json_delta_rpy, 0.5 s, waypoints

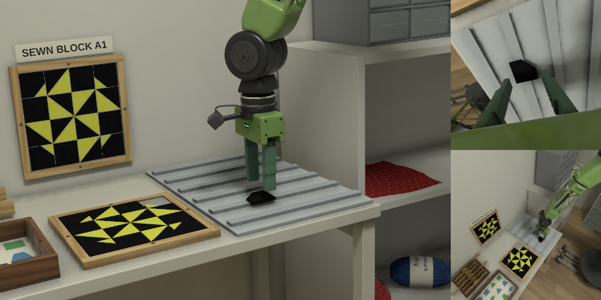R 791 6 43, 0 0 -100, 81 -59 0, 57. Base. Camera 241 1071 442, 49 -83 -27, -87 -49 -5

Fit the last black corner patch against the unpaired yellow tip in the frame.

{"arm": {"position": {"x": -0.2, "y": 0.0, "z": -23.1}, "rotation": {"roll": 0.0, "pitch": -0.1, "yaw": 0.2}}, "base": {"forward": 0.1, "left": 0.0, "turn_left": 0.0}}
